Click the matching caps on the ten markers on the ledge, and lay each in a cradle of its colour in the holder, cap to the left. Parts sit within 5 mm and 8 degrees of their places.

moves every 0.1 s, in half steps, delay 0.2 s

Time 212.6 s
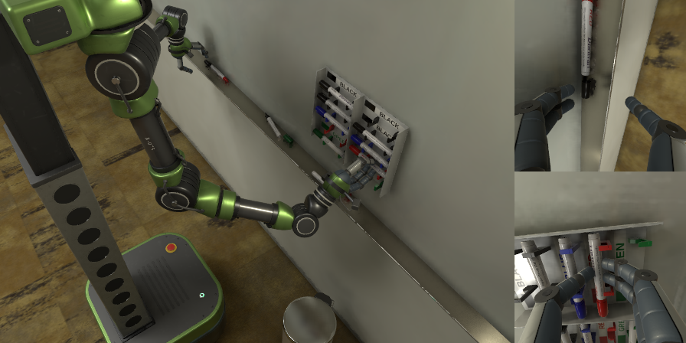C548 R568734463584500555500600500009t500484644i512510646m488510647e441718436 L429778653546584531431555454073t500545646i512456647m488455646e383710565

Rt500499500i500503500m500503500
Rt500498500i500504500m500503500
Rt500496500i500505500m500504500
Rt500494500i500508500m500508500
Rt500494500
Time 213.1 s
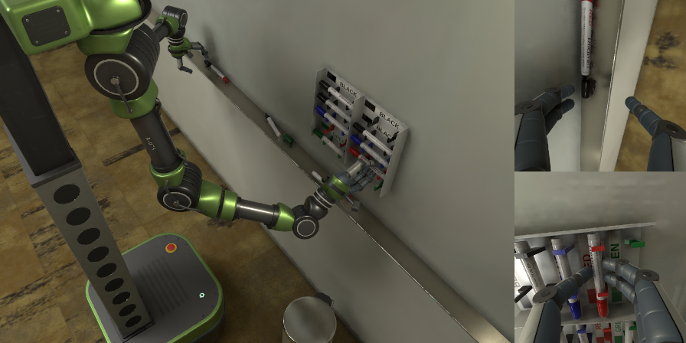C548 R568735463584500555500600500015t500481645i512513647m488513647e442718436 L429778653546584531431555453073t500545646i512456647m488455646e383710565

Rt500498500i500505500
Rt500502500
hold
R497498498
hold
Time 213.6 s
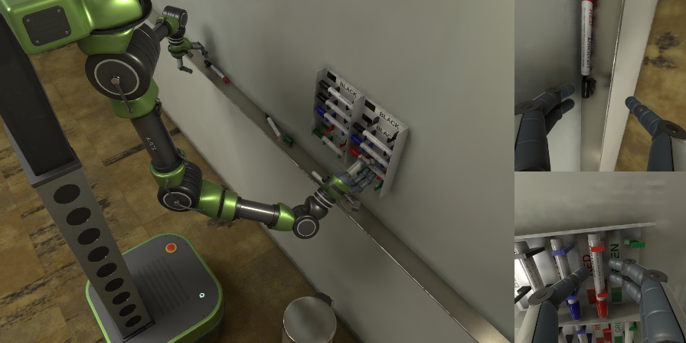C548 R568735463584500555500600500025t500478645i512520647m488520647e442718436 L429778653546584531431555453073t500545646i512456647m488455646e383710565

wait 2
R485500490
R472500481
R452498467
R439498465497500498500t500495501i500505500m500505500
R429506497471498490500t500487501i500513500m500513500
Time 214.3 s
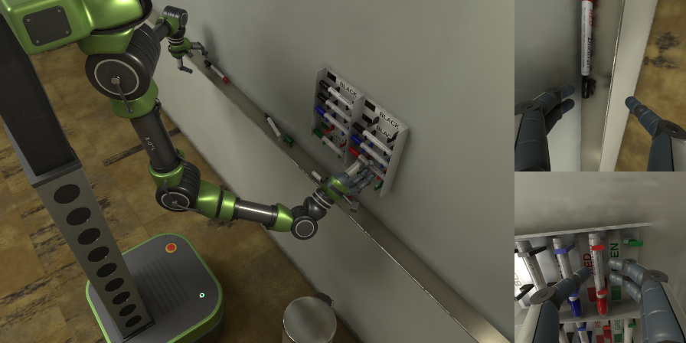C548 R564735460584500555499600500025t500478645i512520647m488520647e438718436 L429778653546584531430555454073t500545646i512456647m488455646e383710565

R426516541440496481500t500479500i500521500m500521500
R424524576418494475500t500481500i500520500m500520500
R423528591408490471500
R422530592407484470500t500494500
R424532593407480470500
